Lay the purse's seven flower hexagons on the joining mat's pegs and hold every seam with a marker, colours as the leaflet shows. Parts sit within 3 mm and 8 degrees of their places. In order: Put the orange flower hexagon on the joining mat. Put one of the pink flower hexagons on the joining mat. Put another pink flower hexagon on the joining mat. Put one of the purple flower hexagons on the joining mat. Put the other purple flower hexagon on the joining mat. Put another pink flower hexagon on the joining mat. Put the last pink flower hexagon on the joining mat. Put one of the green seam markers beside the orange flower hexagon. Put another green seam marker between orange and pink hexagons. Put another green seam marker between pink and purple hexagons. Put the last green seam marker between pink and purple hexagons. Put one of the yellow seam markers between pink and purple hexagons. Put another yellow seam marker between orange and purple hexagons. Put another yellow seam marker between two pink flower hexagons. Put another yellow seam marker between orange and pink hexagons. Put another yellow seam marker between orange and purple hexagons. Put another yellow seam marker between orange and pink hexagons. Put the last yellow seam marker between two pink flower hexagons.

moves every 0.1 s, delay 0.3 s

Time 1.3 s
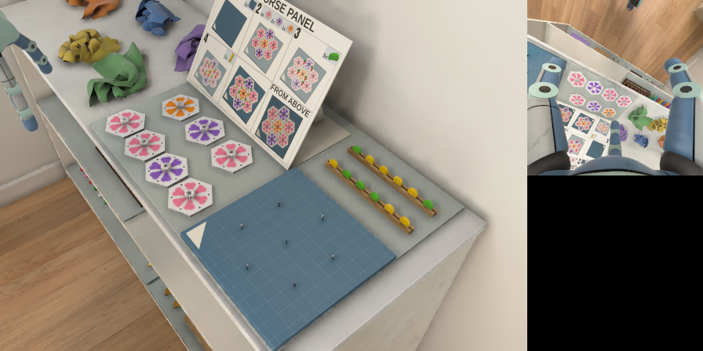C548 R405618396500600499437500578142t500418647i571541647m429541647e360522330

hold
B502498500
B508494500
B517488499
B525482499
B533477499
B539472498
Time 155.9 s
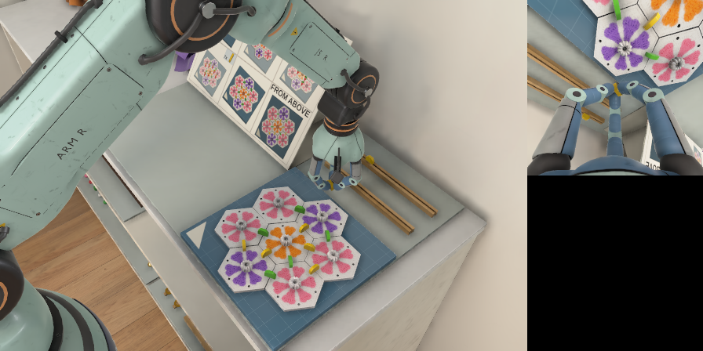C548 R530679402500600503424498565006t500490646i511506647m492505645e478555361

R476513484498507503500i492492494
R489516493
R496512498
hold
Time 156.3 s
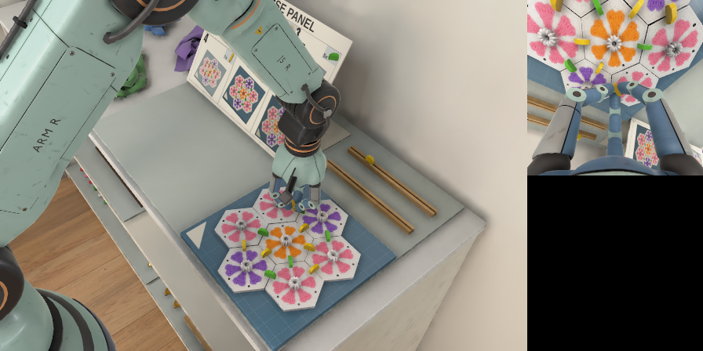C548 R513681391496600501435497576006t500490646i511506647m492505645e474549358

hold
hold
R500501499500504501500
R499502498500507501500
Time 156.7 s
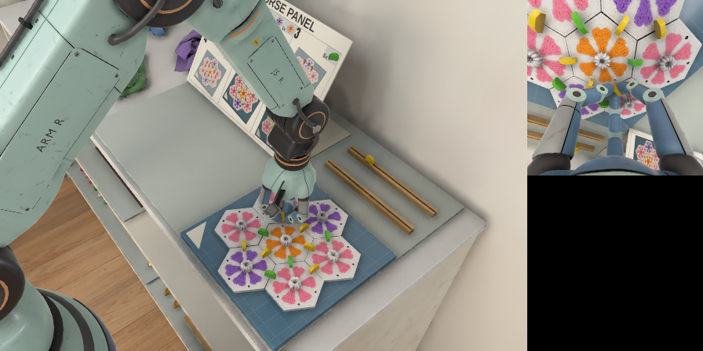C548 R512685390495600500435497576006t500490646i511506647m492505645e475550359

R499503498500505501500
R500504499
R501505500500501500500
R500505500
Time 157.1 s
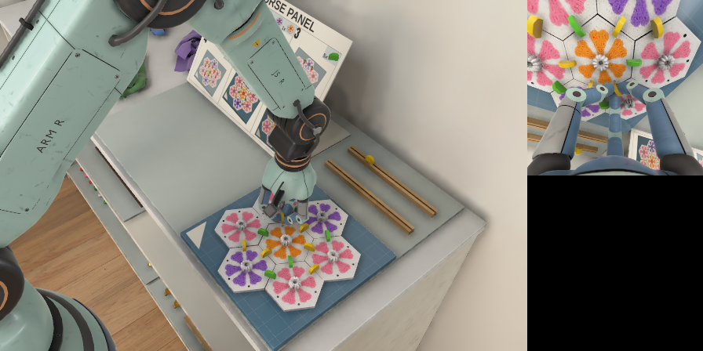C548 R511685389494600500440496580006t500490646i511506647m492505645e476551359

hold
hold
R500500500
hold
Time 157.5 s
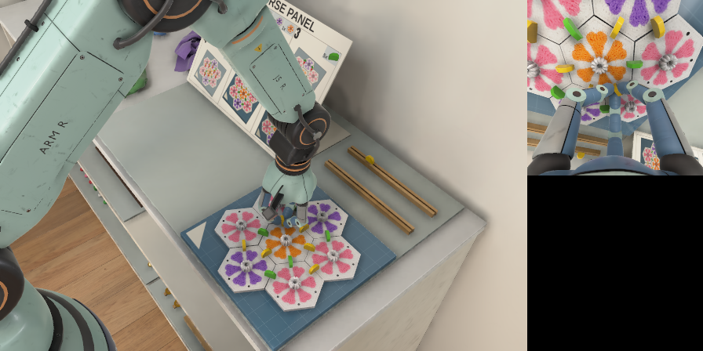C548 R511687389494600500442496581006t500490646i511506647m492505645e477552360

Rt501502499i493495496m502501499
Rt500501500i498498499m501500500
Rt500499500i501500500m499501500
Rt500497500i503501500m497502500
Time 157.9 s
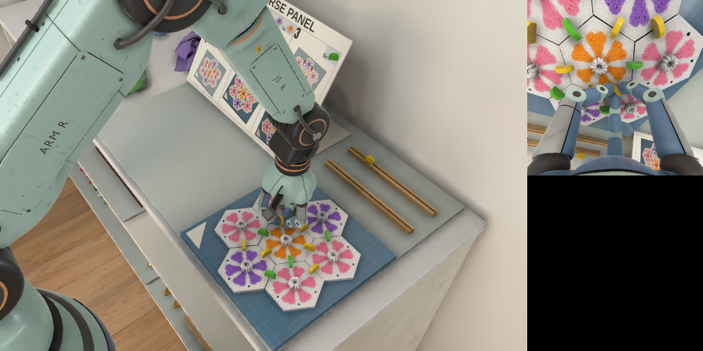C548 R511687389494600500442496581006t500490646i511506647m492505645e477552360

Rt500495500i504502500m496503500
hold
Rm497502500
Rt500498501i500501500m497502501
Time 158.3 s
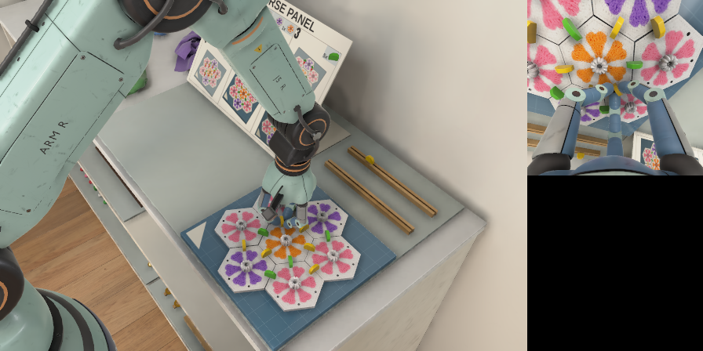C548 R511687389494600500442496581010t500487646i513507647m490505645e477552360

R500499500
R500491500
R502484502t500499500i500500499
R513482511501496499500
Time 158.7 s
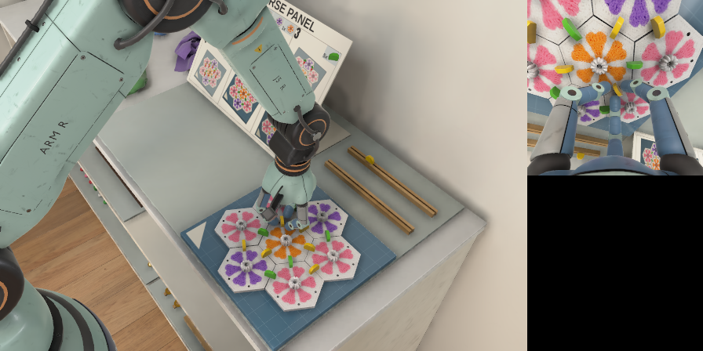C548 R511687389494600500442496581018t500483647i516509647m486508646e476552360

R524485522501492498500
R532492529501490497500
R536498533502488497500
R537500533502488497500
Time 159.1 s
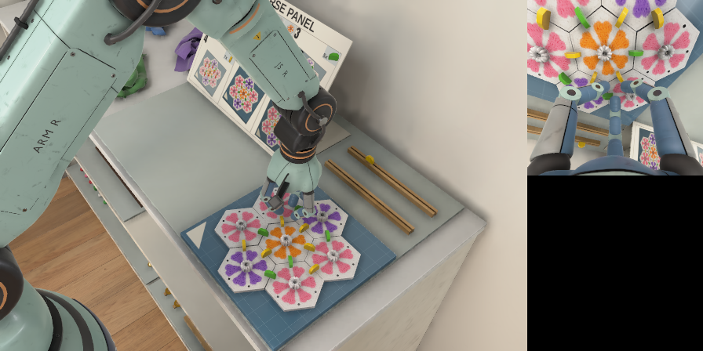C548 R517680394495600501437496577019t500483647i515509646m485508646e475550359

R537500533502488496500
R537500534502488496500
R537500533501488496500
R537500533501488495500
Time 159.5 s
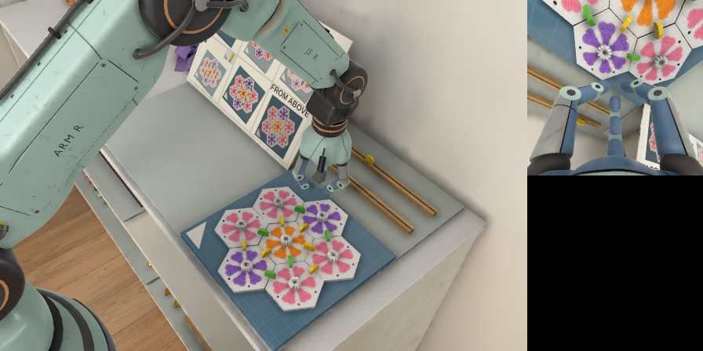C548 R533679409499600503423498564019t500482647i515509646m485508646e481561365

R537501534502488495500
R536503533502488496500
R533505530501489496500
R523510521501492497500
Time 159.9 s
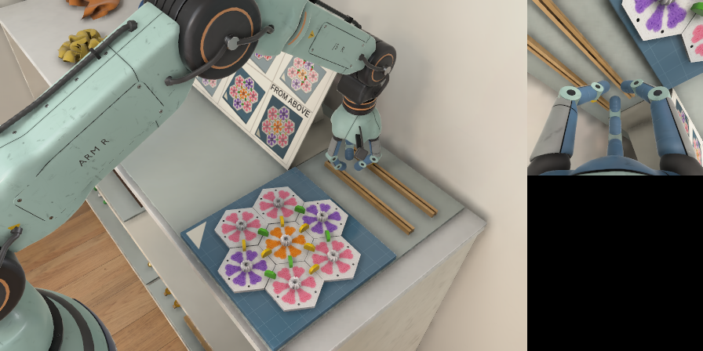C548 R550679424504600504413501549019t500482647i515509646m485508646e487578371

R512514511501496498500
R505509504
hold
hold
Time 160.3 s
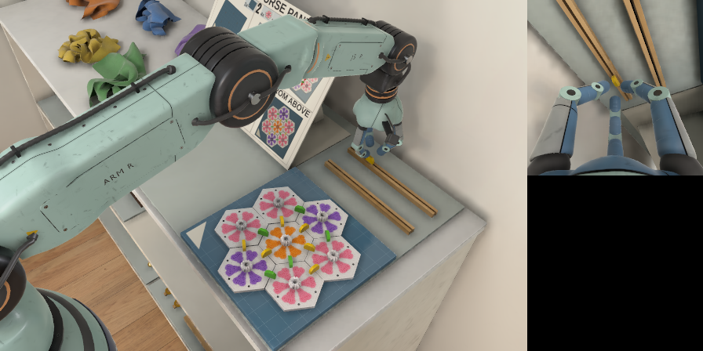C548 R560683433507600506408504538019t500482647i515509646m485508646e491598376

R500501500
hold
hold
R499505500
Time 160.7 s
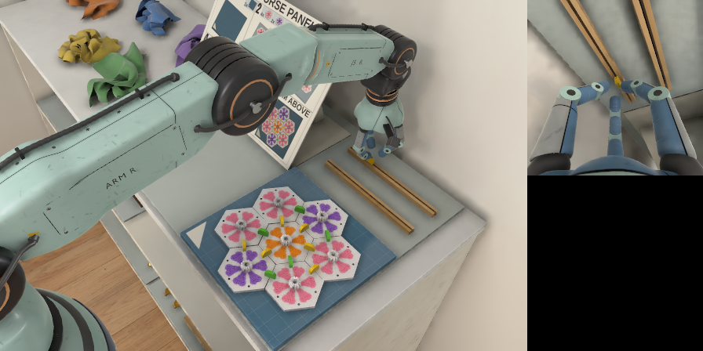C548 R560684433507600506408504538019t500482647i515509646m485508646e491599376

R499511500500499500500
R500512501
R500509500
R500505500
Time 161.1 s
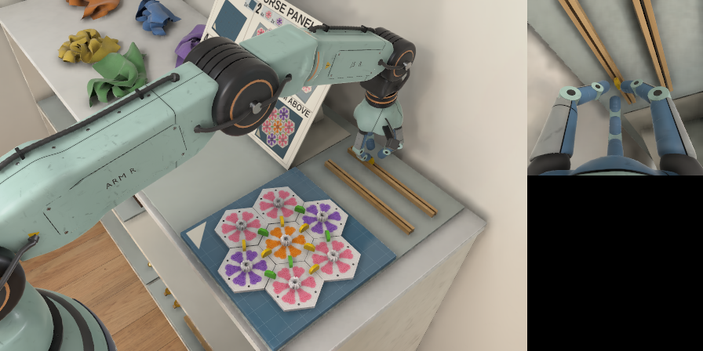C548 R560687433507600506407504538019t500482647i515509646m485508646e491600376

hold
hold
hold
Rt500505500i496498500m504498500
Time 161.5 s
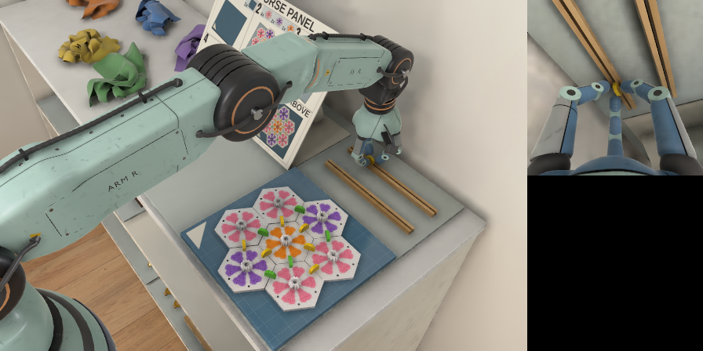C548 R560689433507600506407504537019t500482647i515509646m485508646e492602376

hold
Rt500505500i496498500m504498500
Rt500505500i496497500m504498500
Rt500505500i496497500m504497500
Rt500501499i499499499m501499499
Rt500503497i494496496m505498496
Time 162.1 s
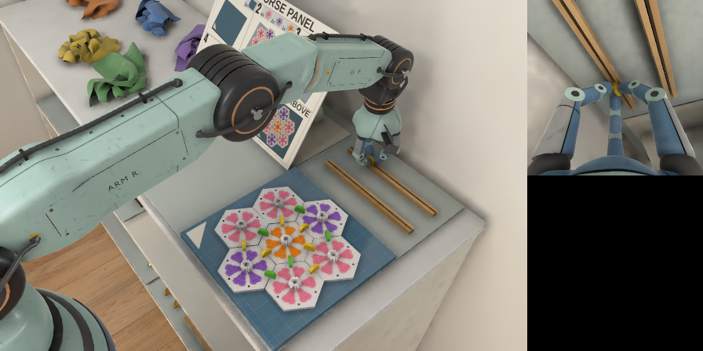C548 R560689433507600506407504537011t500488647i512507647m489507647e492602376

Rt500505497i492495495m507498496
R500495500
R500486500m505499498
R494478496500505500500
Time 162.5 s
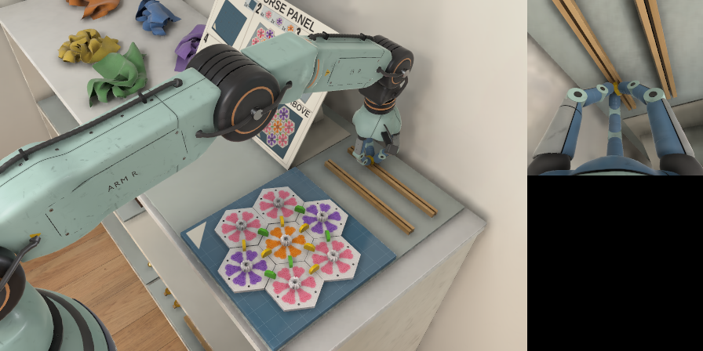C548 R560689433507600506407504537007t500490646i511507646m491504645e492602376

R483476488500513502500m504500498
R472481481501520503500i493495496
R464490476501526504500
R461497474501529504500
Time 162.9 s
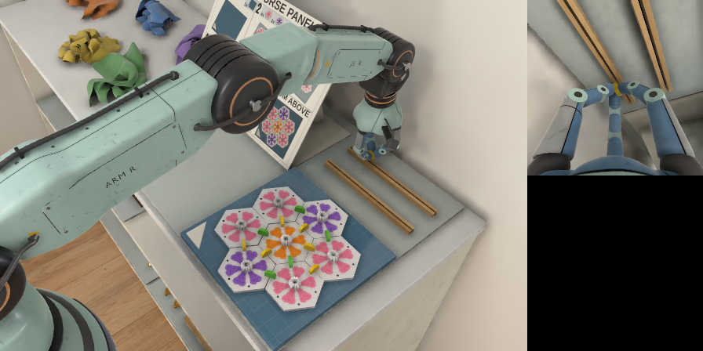C548 R558683432507600506410504543005t500491646i511507646m492504645e490589375

R460500473501530504500m505501499
R460501472500530504500
R460501472500530505500
R461500473500529505500
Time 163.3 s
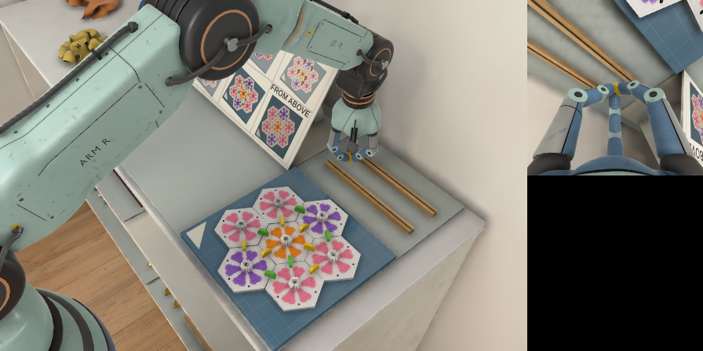C548 R542679422505600506433499575005t500491646i511507646m492504645e482567369

R460500473500530505500
R460500474499529504500
R460500474499529504500
R462502474499528504500
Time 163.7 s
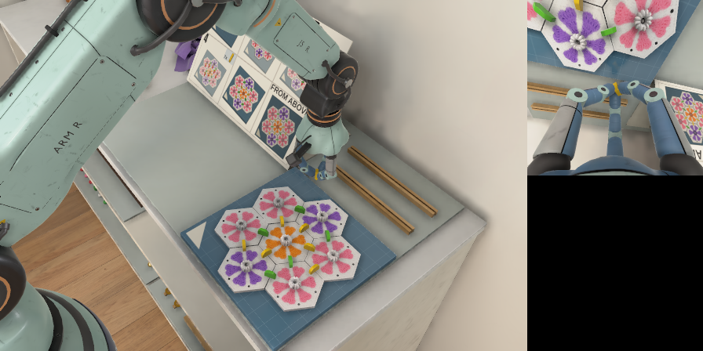C548 R525679409502600505474495596005t500491646i511507647m492504646e475554364

R463505475499528504500
R470510480499523504500
R483516488499513502500t501502499m504502499
R494515495499505501500
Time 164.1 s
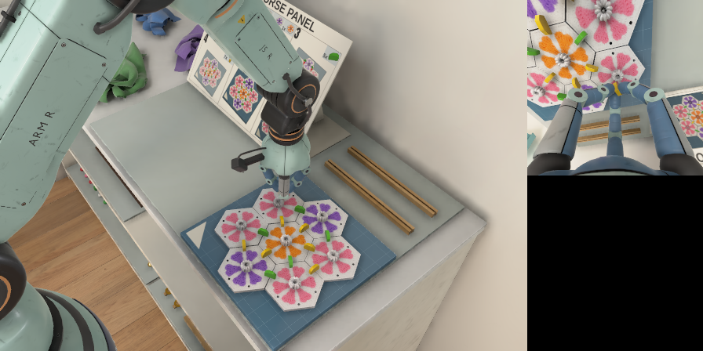C548 R507679398499600504518496598005t500491646i511507647m492504646e469545360

hold
R500501500t500503498m504497497
hold
hold
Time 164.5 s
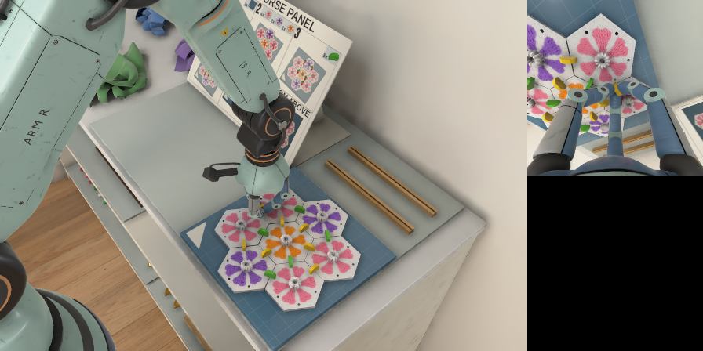C548 R500685393498600503535498594005t500491646i512507647m492505646e470547361

R500500500500502500500
R499501500499504499500m504500499
R499503500499503499500
R500504500
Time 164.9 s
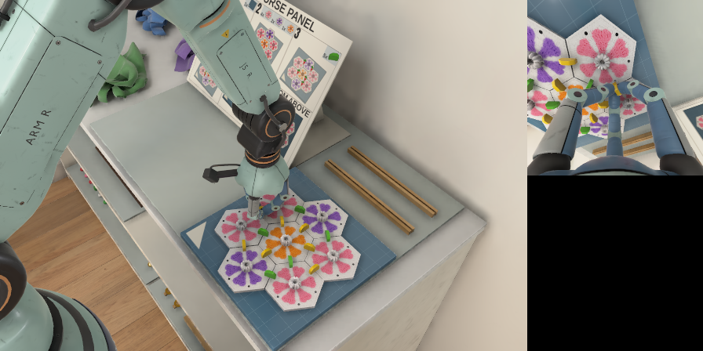C548 R500685393497600503535498594004t500491645i512506646m492503645e470547361

R500505500500501500500
R500505500
hold
hold
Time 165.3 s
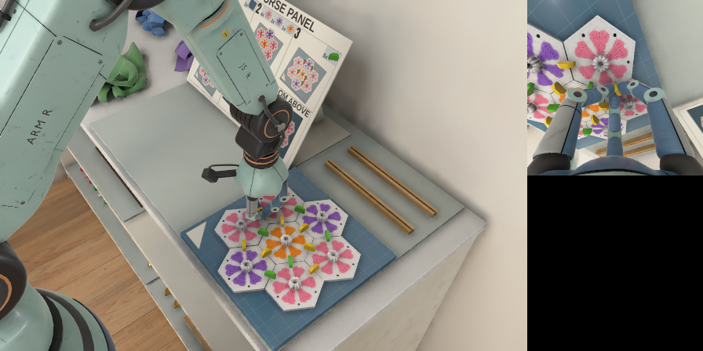C548 R500686393499600503539498592004t500491645i512506646m493503645e470548362

hold
Rt500502499i496498498m502500499
Rt500501500i499500500m501500500
Rt500498500i502501500m498501500
Rt500496500i503501500m497502500
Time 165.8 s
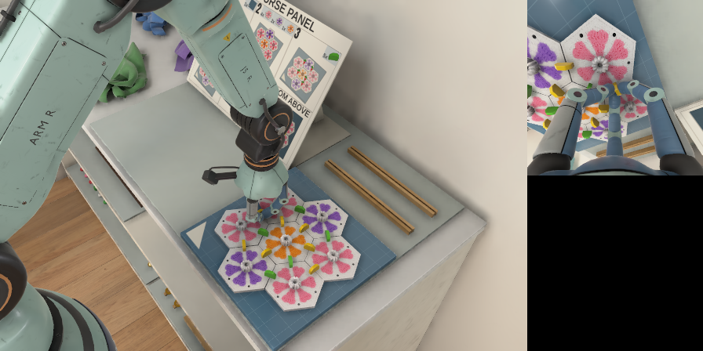C548 R500687393499600503539498592004t500491645i512506646m492503645e470548362

hold
hold
Rt500498501i499500500m497502501
Rt500498501m497503501
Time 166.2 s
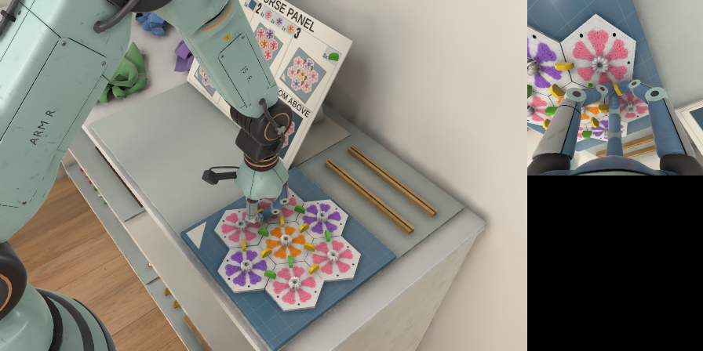C548 R500687393499600503539498592010t500488645i514508647m490504645e470548362

Rt500498501i499500500
hold
Rt500498501
Rt500499500
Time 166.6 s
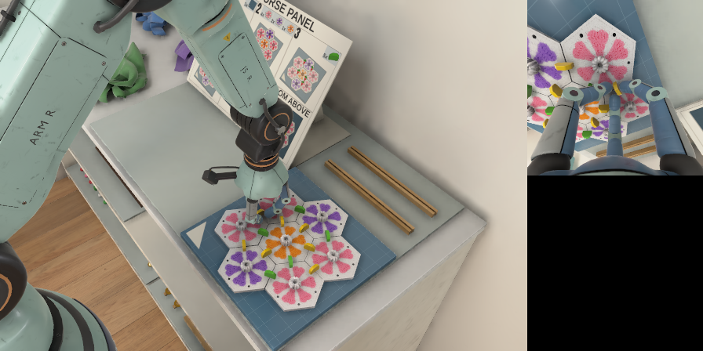C548 R500687393499600503539498592015t500485646i514508647m487507646e470548362

hold
R500495500t500488500i510506500m490506501
R500487500t500476500i520512500m479512500
R499478498t500477500i520512500m480512500
R497469496m486508500
R494464489
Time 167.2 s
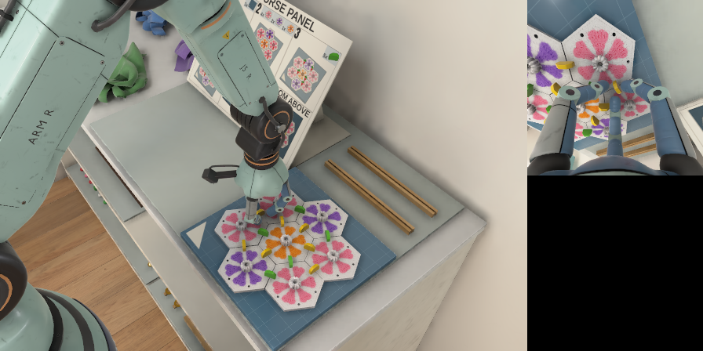C548 R500684393499600503539498592037t500472647i522513647m478513647e469546361

R491465481499500500500t500499500
R489467476
R487468473498500500500
R486469472
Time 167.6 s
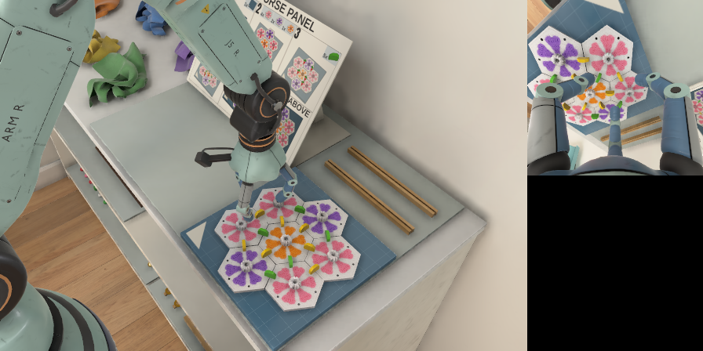C548 R498670388499600503539498592067t500459647i535521647m465520647e461536352

R486470472
R488473475
R491480482
R495488489498500500500
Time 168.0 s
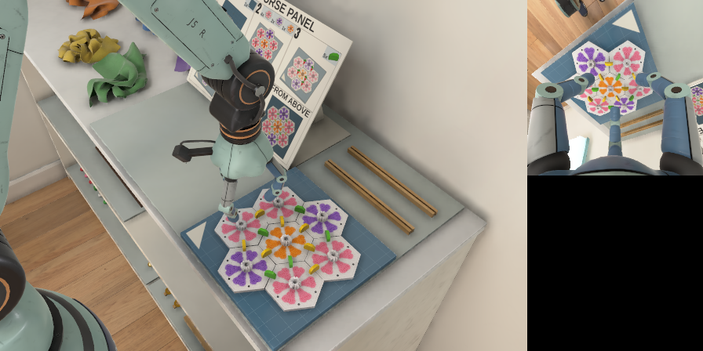C548 R491654375500600502539499592067t500459647i536521647m464521647e448526340

R498495496
hold
hold
hold
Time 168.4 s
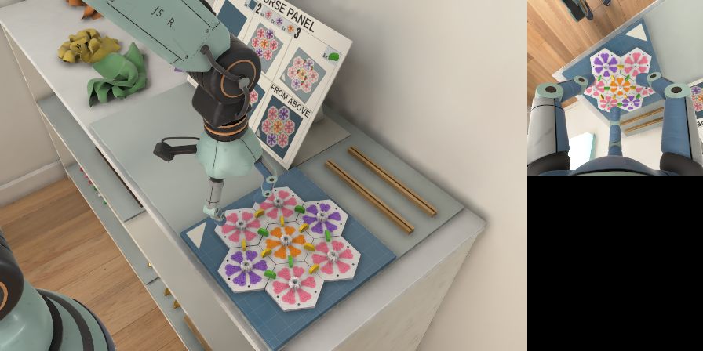C548 R489650371500600500539500592067t500459647i536521647m464521647e442523334

hold
hold
hold
hold
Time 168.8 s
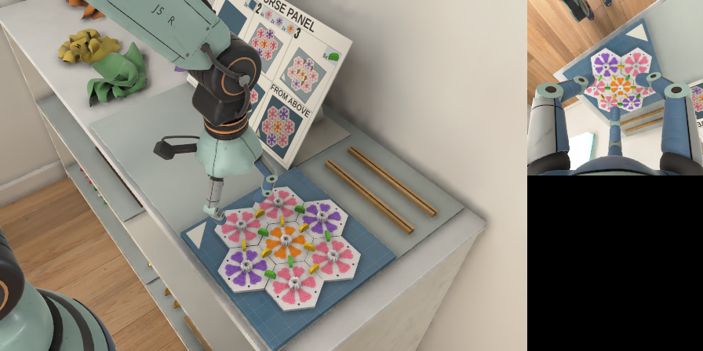C548 R489650371500600500539500592067t500459647i536521647m464521647e442523334

hold
hold
hold
hold
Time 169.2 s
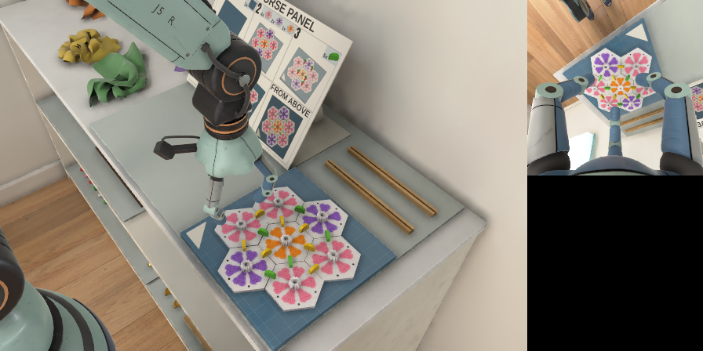C548 R489650371500600500539500592067t500459647i536521647m464521647e442523334

hold
hold
hold
hold
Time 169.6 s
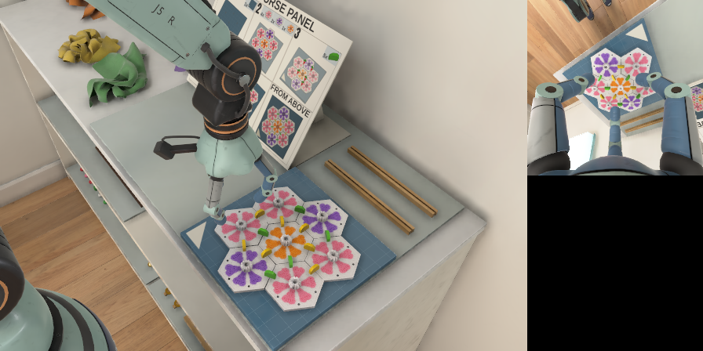C548 R489650371500600500539500592067t500459647i536521647m464521647e442523334

done
